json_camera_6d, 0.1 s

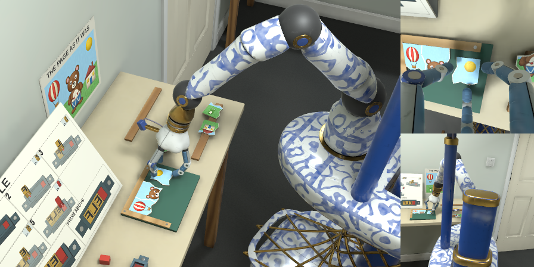R -102 95 1461, -28 76 59, 64 -31 70, 53, tips 0 -34 147, 30 17 147, -30 17 147. Camera 1164, 5 -69 -72
{"arm": {"position": [-0.102, 0.095, 1.461], "rotation": [-0.716, -0.573, 0.399, 0.640, -0.310, 0.703], "gripper": 0.053, "thumb": [0.000, -0.034, 0.147], "index": [0.030, 0.017, 0.147], "middle": [-0.030, 0.017, 0.147]}}

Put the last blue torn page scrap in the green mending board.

{"arm": {"position": [-0.098, 0.094, 1.461], "rotation": [-0.574, -0.634, 0.519, 0.710, -0.068, 0.701], "gripper": 0.049, "thumb": [0.000, -0.032, 0.146], "index": [0.027, 0.015, 0.146], "middle": [-0.027, 0.016, 0.146]}}
